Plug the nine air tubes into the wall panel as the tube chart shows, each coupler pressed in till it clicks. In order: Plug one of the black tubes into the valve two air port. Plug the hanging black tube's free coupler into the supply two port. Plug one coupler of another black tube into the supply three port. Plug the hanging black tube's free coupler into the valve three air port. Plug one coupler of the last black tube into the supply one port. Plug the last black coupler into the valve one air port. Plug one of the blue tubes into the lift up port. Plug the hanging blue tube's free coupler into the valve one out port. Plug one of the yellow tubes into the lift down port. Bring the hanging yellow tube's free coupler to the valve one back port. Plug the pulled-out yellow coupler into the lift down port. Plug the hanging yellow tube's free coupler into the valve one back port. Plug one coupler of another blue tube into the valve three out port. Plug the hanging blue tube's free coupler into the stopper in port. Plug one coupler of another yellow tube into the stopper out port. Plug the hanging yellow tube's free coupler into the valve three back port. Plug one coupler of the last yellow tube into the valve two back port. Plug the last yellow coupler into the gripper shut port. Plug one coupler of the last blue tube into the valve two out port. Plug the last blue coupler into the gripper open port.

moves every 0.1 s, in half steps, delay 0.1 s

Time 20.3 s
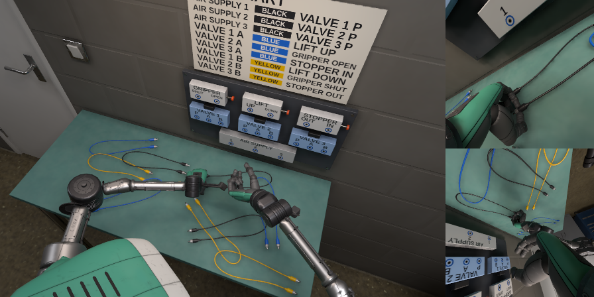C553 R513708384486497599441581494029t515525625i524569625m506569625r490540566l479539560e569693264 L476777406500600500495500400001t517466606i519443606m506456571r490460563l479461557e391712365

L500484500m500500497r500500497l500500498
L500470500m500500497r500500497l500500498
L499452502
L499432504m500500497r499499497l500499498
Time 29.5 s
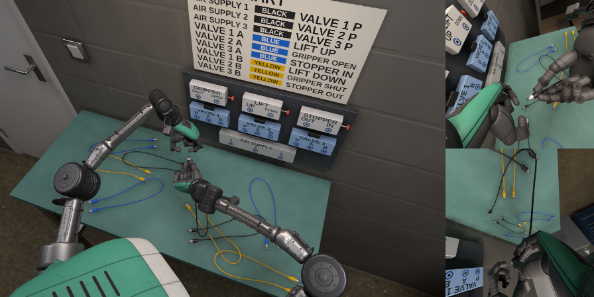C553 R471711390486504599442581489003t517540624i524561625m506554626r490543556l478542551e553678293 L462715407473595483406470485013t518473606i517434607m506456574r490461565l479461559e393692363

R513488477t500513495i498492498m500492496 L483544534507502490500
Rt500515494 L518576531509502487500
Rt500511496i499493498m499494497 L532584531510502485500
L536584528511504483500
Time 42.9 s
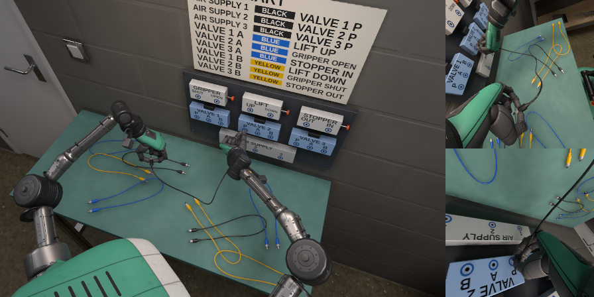C553 R514718427535500594445581520004t515539624i524563625m506553624r490541559l479540554e546685304 L435720399473595484406470485001t518465606i519443607m507455563r490457556l478458551e364698358

R494496487r500500502
R494498484t500498500i501501500r500500502l500500502
R495498485i501500500r500500502l500500502
R498500489r500500502
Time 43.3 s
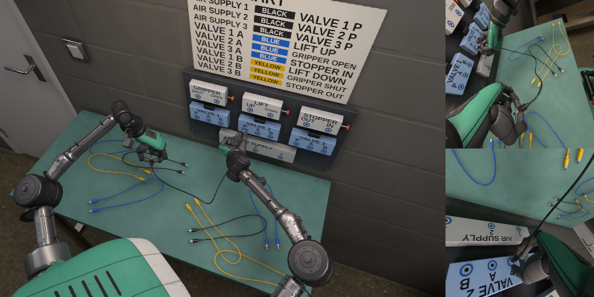C553 R514717425535500594445581521019t515530625i523564625m506563625r490541563l478539557e547684303 L435720399473595484406470485001t518465606i519443607m507455563r490457556l478458551e364698358

Rr500500502l501500501
Rl501500501
hold
hold
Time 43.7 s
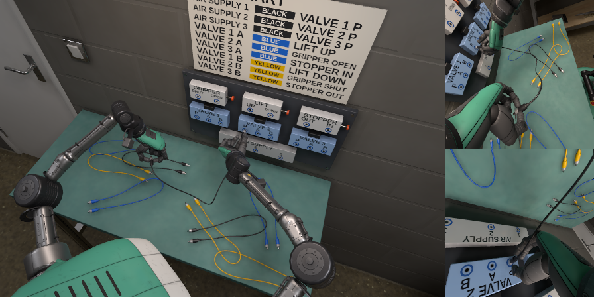C553 R513717424535500594445581521018t515530624i524563625m506563625r490541566l479539559e548684303 L435720399473595484406470485001t518465606i519443607m507455563r490457556l478458551e364698358

hold
Rt500504500i500495500m500495500
hold
Rt500504500i500495500m500495500
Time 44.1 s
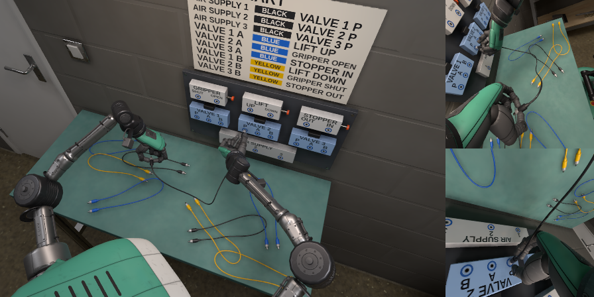C553 R513718424535500594445581521016t515531624i524562625m506562625r490541566l479539559e548684303 L435720399473595484406470485001t518465606i519443607m507455563r490457556l478458551e364698358

Rt500504500i499500500m500494500
R500498500t500504500m500495500
Rt500504500m500494500
Rt500504500m500494500
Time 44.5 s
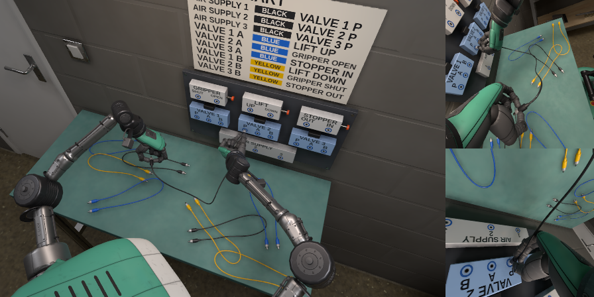C553 R513718424535500594445581521006t515536624i524560626m506555626r490541566l479539559e548684303 L435720399473595484406470485001t518465606i519443607m507455563r490457556l478458551e364698358

Rt500504500m500494500
Rt500504500m500495500
Rt500501500i500498500m500498499
Rt500507498i500495499m499496498r500500499l500500499
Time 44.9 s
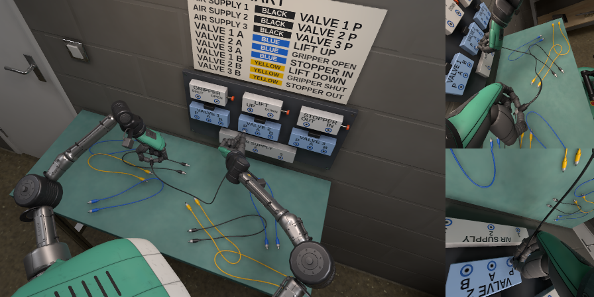C553 R513717424535500594445581521000t515540625i523560626m506549626r490541566l479539559e548684303 L435720399473595484406470485001t518465606i519443607m507455563r490457556l478458551e364698358

Rt500509497i500494498m499495497r500500497l500500498
Rl500500497
Rr500500497
R501500503i499496499r500500497l500500498
R503500507l500501498
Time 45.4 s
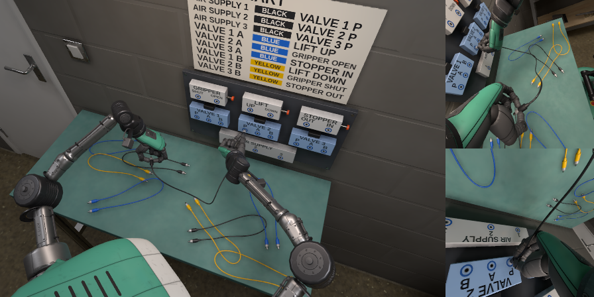C553 R513717424535500594445581521000t515541624i524558625m506548626r490541562l479539556e548684303 L435720399473595484406470485001t518465606i519443607m507455563r490457556l478458551e364698358

R503500509r500501498
R506500513
R508500517
R510500518 Lt502492496i501507497
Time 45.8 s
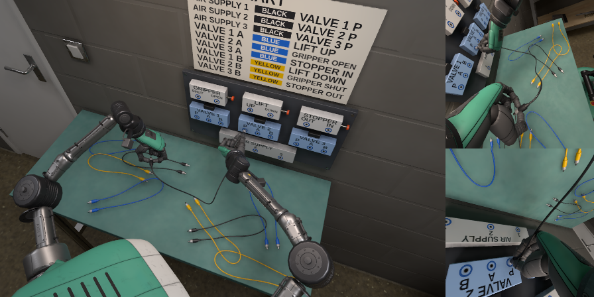C553 R513718424535500594445581520000t515541624i524558625m506548626r490541560l478540555e547684303 L435720398473595484406470485001t518465606i519443607m507455563r490457556l478458551e364698358

R510500518
hold
R508500513 Lt501490496i500509496
hold
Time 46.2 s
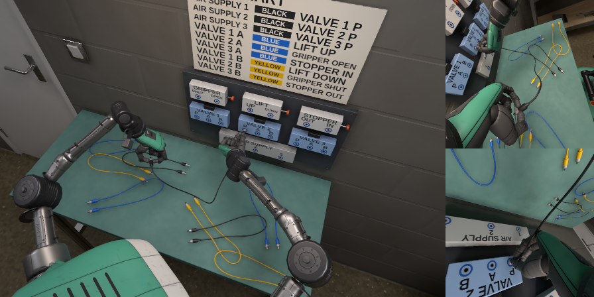C553 R514717425535500594445581520000t515541624i524558625m506548626r490542560l478540555e547685304 L435720398473595484406470485001t519465606i520443607m507455563r490457556l478458551e364698358

hold
hold
R506500506
R504500501
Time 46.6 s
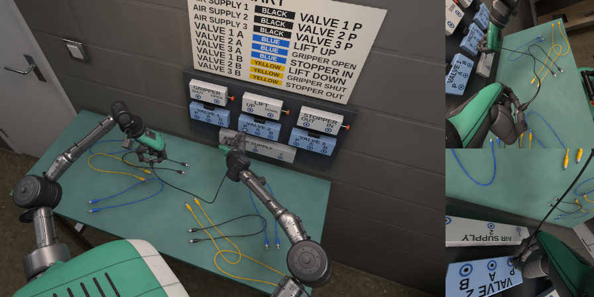C553 R514717425535500594445581520000t515541624i524558625m506548626r490542560l478540555e547685304 L435720398473595484406470485001t519465607i518443608m507455563r490457556l478458551e364698358

R501500498
R501500496
hold
hold
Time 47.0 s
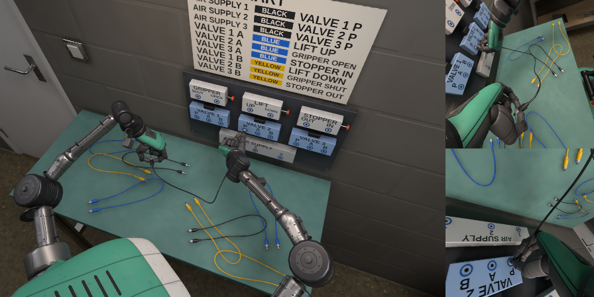C553 R514718425535500594445581521000t515541624i524558625m506548626r490542560l478540555e547685303 L435720399473595484406470485001t519465607i518443608m507455563r490457556l478458551e364698358

Rt501508497i499496499
Rt501509497i499495499m500495498r500500499l501500499
Rt501510496i499495498m500494497r500500498
Rt501511496i499494498r500501498l500501498
Rt501513495m499493496r500501498
Rr500501498l500501498
L504500501
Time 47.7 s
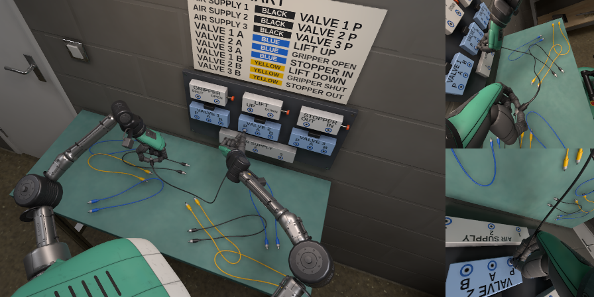C553 R514717425535500594445581521000t515541624i524557625m507547626r490542558l478541553e547685303 L435720399473595484406470485001t519465607i518443608m507455563r490457556l478458551e364698358

Rt501506498i499498499m500500499r500500501l501499501 L523498501
Rt500493500i500506500m501514502l501498503 L547498502e534486510
R501500496t500485500i501511500m500517501r500499505l500499505 L566496505
R497498491t500483500i500511500m501518500l500499504 L578496505500500500500
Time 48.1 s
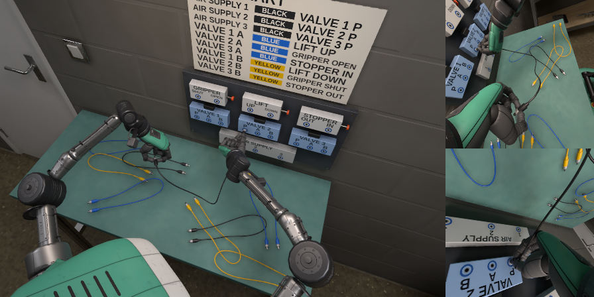C553 R514718425535500594445581520000t515540624i524558625m507550625r490542558l479540553e547684303 L440720399473595484406470485001t519465607i518443608m507455563r490457556l478458551e368697359

R493504478t500489500m499511499 L580502505
R487498465i499502500r500500502l500500502 L578496508
R480498446r500500502l500500502 L565494507
R474496433500498500500 L549496501t500491495i502510494
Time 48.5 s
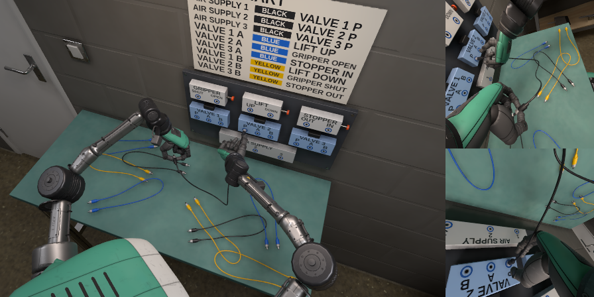C553 R512718421535500594445581520029t515525624i524569625m506569626r490541562l479540557e549683301 L457720401472595483406470485001t519465607i518443608m507455563r490457556l478458551e383695363

R458494432500490500500r500500502 L524498499
R442494438502482501500l500500501 L507498500
R432492444502478501500r500499501
R430492442500476500500r500499501e509488479
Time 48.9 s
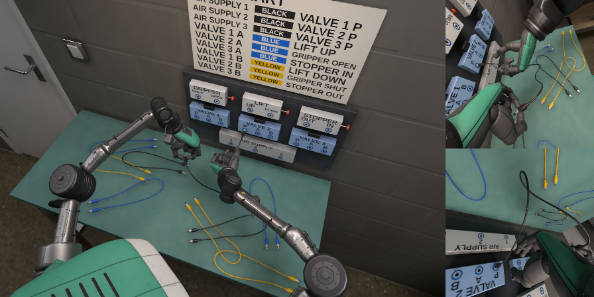C553 R505717408530500595444581518030t515524624i524569625m506569626r490541565l478540559e554683295 L464719401472595483406470485001t518465606i518443608m507455563r490457556l478458551e389694363

R430492440501476498500e505488482 Le497494498
R430492440501476498500e504490486
R430488440502476501500e503490488
R427492443502476501500
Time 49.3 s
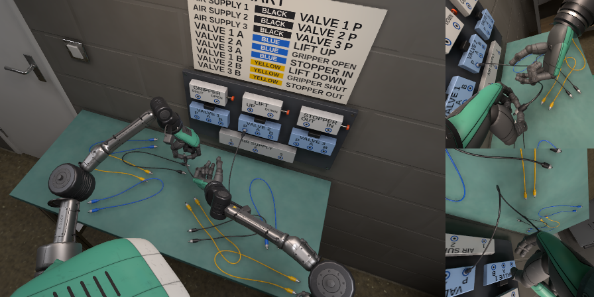C553 R487715395511499599442581508030t515524624i524569625m506569626r490540566l478540559e555681291 L464719401473595484406470485001t518465606i518443608m507455563r490457556l478458551e389693363

R422492459502476501500
R418492475500476500500
R430492490500480500500
R451494499500486500500
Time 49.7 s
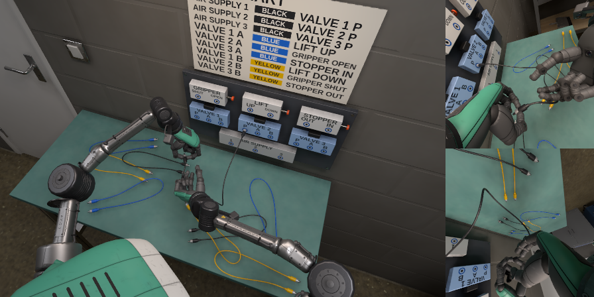C553 R470713385494498600441581498029t515524624i524569625m506569625r490540566l478540559e554679293 L464719401473595484406470485001t517465606i518443608m507455563r490457556l478458551e389693363

R471496500500492500500
R486498500500496500500
hold
hold
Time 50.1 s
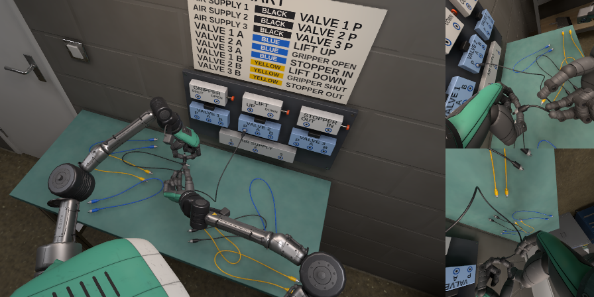C553 R462712385487498599441581494029t515524624i524568625m506569625r490540566l478540559e551678296 L464719401473595484406470485001t517465606i518443608m507455563r490457556l478458551e389693363

R498498499
hold
hold
R500500500
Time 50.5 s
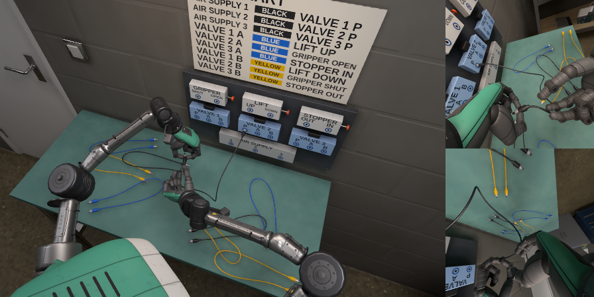C553 R462712385487498599441581494029t515524624i524568625m506569625r490540566l478540559e550678296 L464719401473595484406470485001t517465606i518443608m507455563r490457556l478458551e389693363

hold
Ri500501501
hold
hold
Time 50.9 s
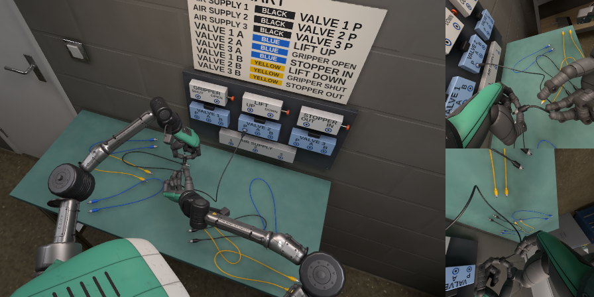C553 R462712386487498599441581494029t515524624i524568625m506569625r490540566l478540559e550678296 L464719401473595484406470485001t517465606i518443608m507455563r490457556l478458551e388693363

hold
hold
hold
Ri501501500
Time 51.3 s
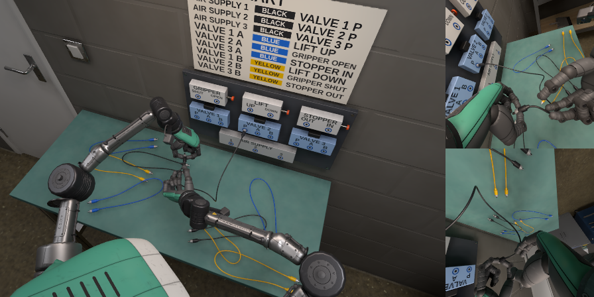C553 R462712386487498599441581494029t515524624i524568626m506569625r490540566l478540559e550678296 L464719401473595484406470485001t517465606i518443608m507455563r490457556l478458551e389693363

Ri501501499
hold
hold
R491500525503508499500i499501500
R485500548506514499500
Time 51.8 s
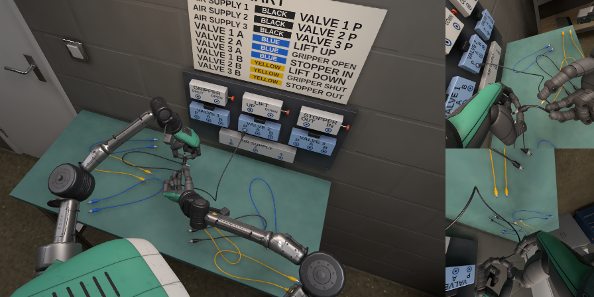C553 R462712386487498599441581494030t515524624i525569625m506569625r490540566l478540559e550678296 L464719401473595484406470485001t517465606i518443608m507455563r490457556l478458551e389693363

R491502551504512501500
R503506540
R514508526i500499500
R518510516
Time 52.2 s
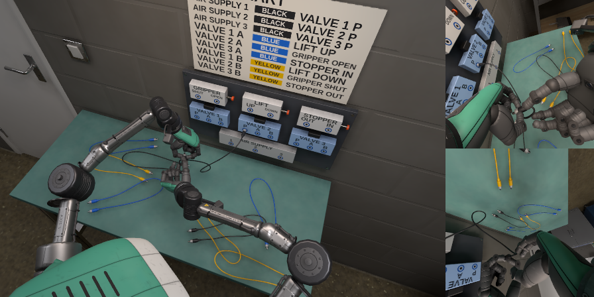C553 R461713395494495600441581500030t515524624i524570625m506569625r490540566l478540559e545680303 L463719401473595484406470485001t517465606i518443608m507455563r490457556l478458551e389693363

R516508508 Lt502492497
R509506504
R504504501
Ri500499501
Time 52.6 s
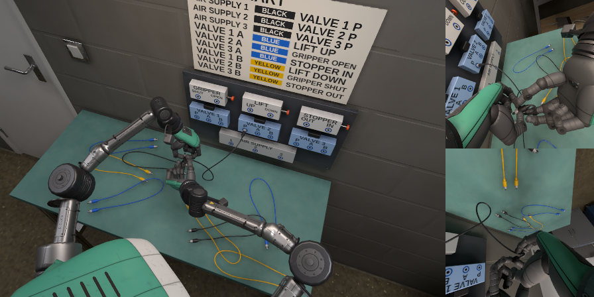C553 R464715397494495600441581501030t515524624i524569625m506569625r490540566l478540559e546681303 L464719401473595484406470485001t517465606i518443608m507455563r490457556l478458551e389693363

hold
hold
hold
hold
